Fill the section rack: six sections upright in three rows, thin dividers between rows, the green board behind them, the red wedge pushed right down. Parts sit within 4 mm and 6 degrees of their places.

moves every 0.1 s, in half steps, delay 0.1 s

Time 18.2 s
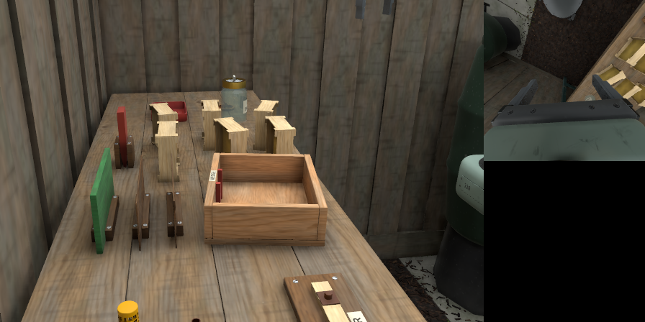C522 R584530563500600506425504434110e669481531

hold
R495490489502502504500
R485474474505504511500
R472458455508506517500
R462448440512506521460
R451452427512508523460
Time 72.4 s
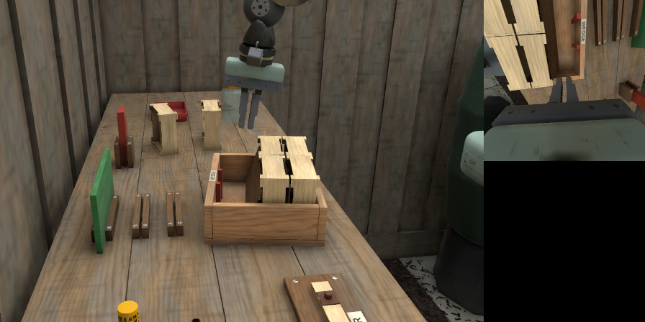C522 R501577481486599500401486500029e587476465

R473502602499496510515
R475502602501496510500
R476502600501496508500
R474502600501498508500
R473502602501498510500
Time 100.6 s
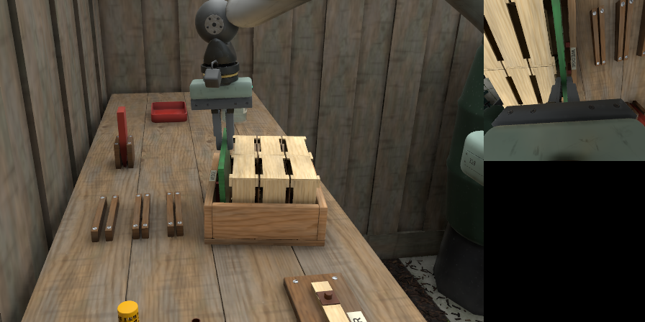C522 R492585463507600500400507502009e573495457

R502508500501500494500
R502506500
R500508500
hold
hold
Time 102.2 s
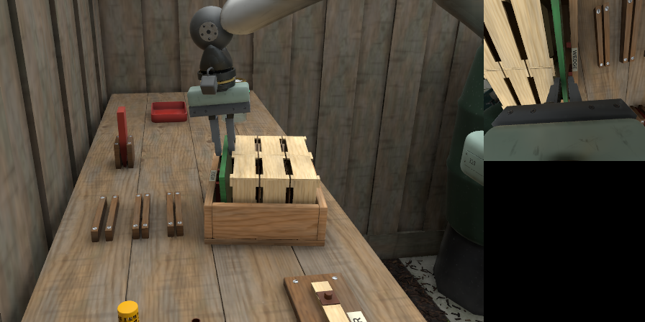C522 R492584463510599500401510502014e572496458

R489464505498504502500
R480466514495512506500
R469474527491520509500
R460490534487526513500
R454500539486530515540
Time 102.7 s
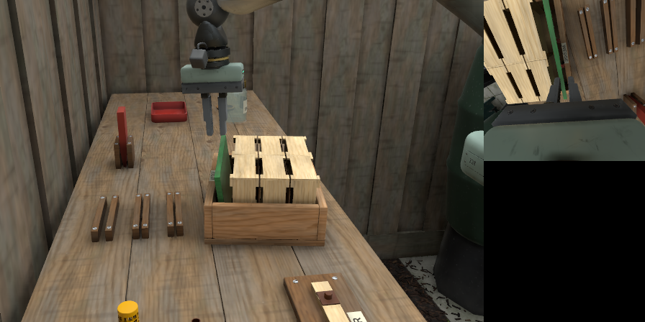C522 R487577467505600494401506513014e572495461

R454502541486532517540
R454502539486532517540
R454502541486532517521
R454502541486532517500
R454500541484532516500
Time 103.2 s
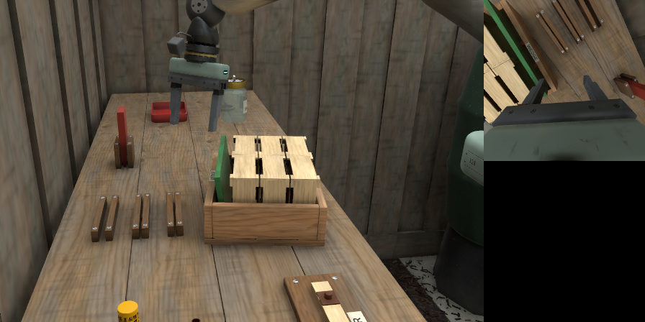C522 R473578479484597482411494545075e568497472

R454500541484532516500
R453502543486532517500
R454500541486532515500
R453500543486532515500
R453500543486532517500e492514519
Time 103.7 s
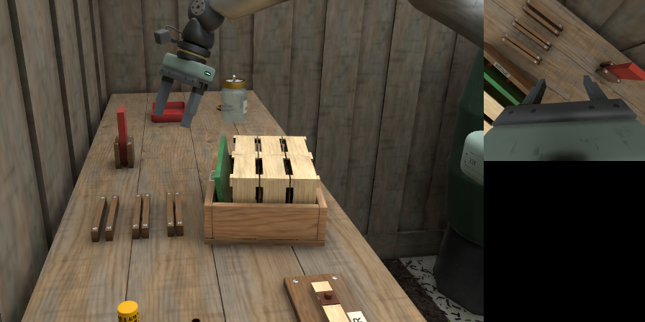C522 R460578491464590477430490571075e566501481

R455500544486532517500
R453500543486532517500
R453498545486532517500
R455500546486532517500
R453498545486532517500
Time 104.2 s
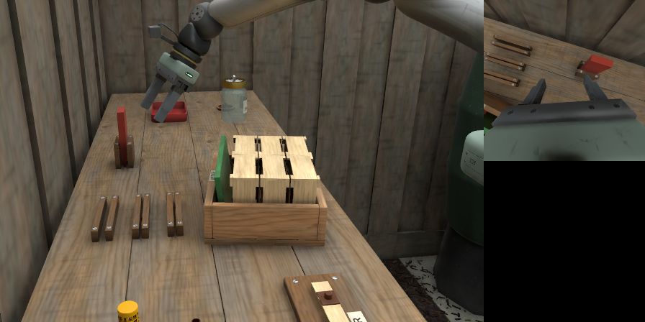C522 R448578503444580480456492590075e563506487

R455500546486532517500
R455500544486530517500
R462498540488528515500
R468498533491522511500
R480498520493514507500
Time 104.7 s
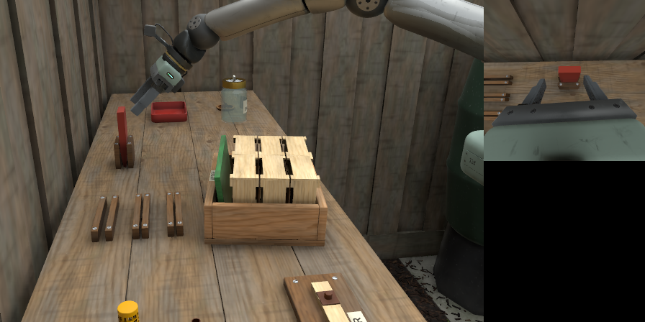C522 R437577514430570488482499598075e561513492

hold
hold
hold
hold
R488512497
R476522496
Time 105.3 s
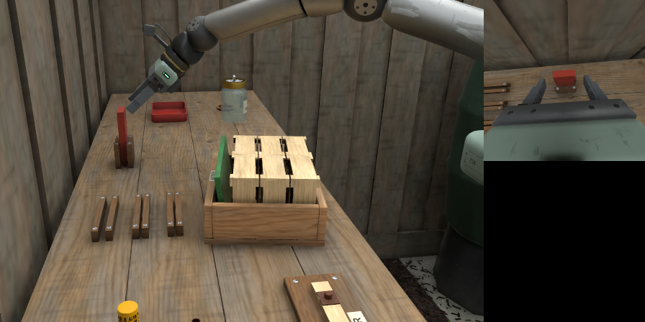C522 R436577516428569489485500599075e560516493

R470530497
R474526497500500502494
R480520496
R486512497500502502491
R492506499
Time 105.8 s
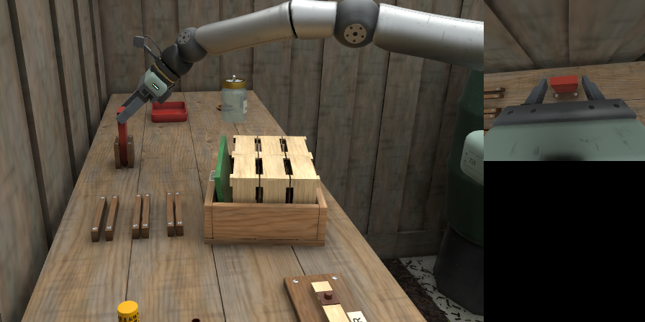C522 R429584514428568489485500599059e557529495

R498504500500500500500
hold
R500498500
R498498500500500500460
R500500500500500500460
